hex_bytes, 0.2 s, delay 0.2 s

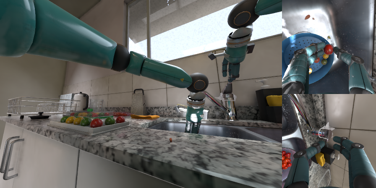R 401 -146 409, 40 57 72, 28 -82 49, 21, tips 0 -20 145, 12 19 147, -12 19 147. L 230 118 430, 13 89 43, 71 -39 59, 21, tips 0 19 145, 12 -18 146, -12 -19 146. Base. Head 29 -9. Camera 226, 0 -15 99, 100 0 0

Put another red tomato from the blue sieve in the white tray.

800800800800800800D3D80080080080080080080080080094E72F64586B7CA7F3F478007EE7F580080C7FD800800800800800800800800
